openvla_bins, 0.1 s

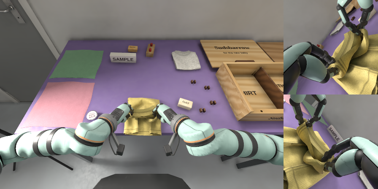R 64 83 515, -18 28 94, -44 -88 18, 0, tips 12 38 102, 23 44 104, 2 45 104. L -51 81 514, 17 28 94, -44 88 -18, 0, tips 13 -38 102, 19 -47 105, 4 -45 104. Base. Head 0 45. Camera 516, 0 -59 -81

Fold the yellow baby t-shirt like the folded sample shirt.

128 127 125 128 128 128 0 128 128 128 128 128 128 128 128 128 128 127 125 128 128 128 0 128 128 128 128 128 128 128 128 128 128 128 128 128 128
